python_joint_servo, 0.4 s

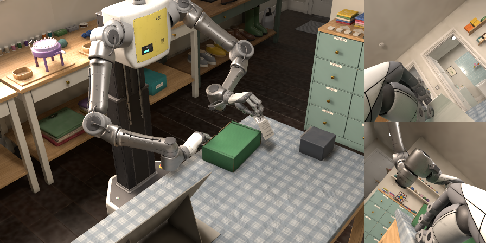R joints 20 38 -29 85 134 -58 -94, 542 -105 900, 10 78 -61, 7 61 79, 0, tips 18 44 134, 25 55 135, 6 53 135, -11 55 131. L joints 51 32 -86 94 -40 -84 111, 697 53 1035, 82 6 -56, -56 -4 -83, 0, tips 18 -48 133, 24 -62 134, 6 -61 134, -12 -57 131. Torso joints 846. Base. Camera 1545 -1327 2059, -57 61 -55, 74 67 -4
right.servo_j([0.344, 0.662, -0.510, 1.492, 2.340, -1.008, -1.648])
right.gripper.move(0.000)
right.move_thumb(0.018, 0.044, 0.134)
right.move_index(0.025, 0.055, 0.135)
right.move_middle(0.006, 0.053, 0.135)
right.move_ring(-0.011, 0.055, 0.131)
left.servo_j([0.882, 0.551, -1.501, 1.647, -0.705, -1.475, 1.934])
left.gripper.move(0.000)
left.move_thumb(0.018, -0.048, 0.133)
left.move_index(0.024, -0.062, 0.134)
left.move_middle(0.006, -0.061, 0.134)
left.move_ring(-0.012, -0.057, 0.131)
torso.move(0.846)
base.move(0.000, 0.000, 0.000)

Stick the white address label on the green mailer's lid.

right.servo_j([0.343, 0.665, -0.511, 1.497, 2.339, -1.003, -1.645])
right.move_thumb(0.018, 0.047, 0.133)
right.move_index(0.024, 0.052, 0.134)
left.servo_j([0.909, 0.339, -1.505, 1.614, -0.690, -1.647, 1.813])
left.move_thumb(0.014, -0.056, 0.130)
left.move_index(0.024, -0.056, 0.133)
left.move_middle(0.006, -0.058, 0.133)
torso.move(0.845)
